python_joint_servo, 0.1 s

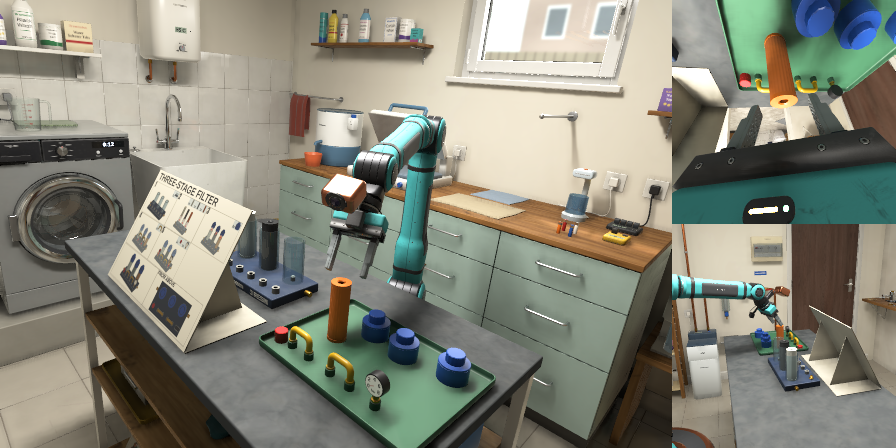R joints -62 -4 102 0 45 1, 391 605 1016, 28 51 -81, -87 49 0, 65. Base. Camera 528 1410 1378, -13 -94 -31, -99 11 7
arm.servo_j([-1.074, -0.064, 1.783, -0.007, 0.794, 0.015])
arm.gripper.move(0.065)
base.move(0.000, 0.000, 0.000)

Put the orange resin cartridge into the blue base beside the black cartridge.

arm.servo_j([-1.073, -0.052, 1.787, -0.006, 0.778, 0.014])
